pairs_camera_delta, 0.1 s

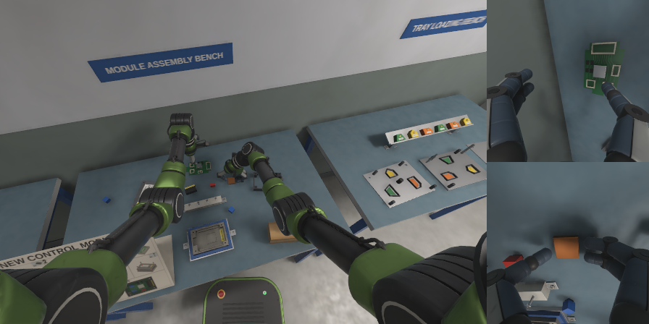R -58 92 1004, -12 58 80, 99 -1 16, 43, tips 0 -31 130, 12 30 131, -12 30 131. L -236 -57 984, -1 11 99, 2 99 -11, 105, tips 0 62 146, 12 -60 147, -12 -60 147. Base. Camera 884, 0 -57 -82

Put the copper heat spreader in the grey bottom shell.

R: position x=-1 y=+5 z=+6 rotation rx=+0.1 ry=+0.0 rz=+0.0 grip=+1 thumb thumb_x=+0 thumb_y=+0 thumb_z=+0 index index_x=+0 index_y=+1 index_z=+0 middle middle_x=+0 middle_y=+1 middle_z=+0 | L: position x=+0 y=+0 z=+0 rotation rx=+0.1 ry=+0.0 rz=+0.0 grip=+1 thumb thumb_x=+0 thumb_y=+0 thumb_z=+0 index index_x=+0 index_y=+0 index_z=+0 middle middle_x=+0 middle_y=+0 middle_z=+0 | base forward=+0 left=+0 turn_left=+0.0
